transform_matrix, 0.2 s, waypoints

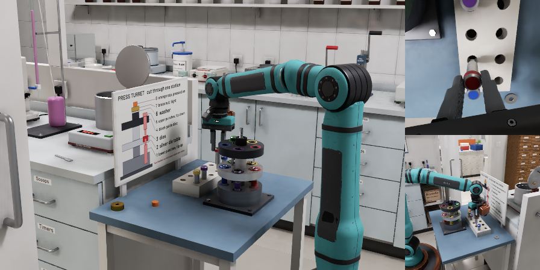R 615 -108 932, 0 0 -100, 92 40 0, 24. Camera -548 1196 1442, 67 -70 -26, -72 -69 1
matrix: -0.403 0.915 -0.002 0.615 0.915 0.403 0.000 -0.108 0.001 -0.002 -1.000 0.932; gripper: 0.024

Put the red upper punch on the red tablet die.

matrix: -0.403 0.915 -0.001 0.615 0.915 0.403 0.000 -0.109 0.000 -0.001 -1.000 0.937; gripper: 0.000
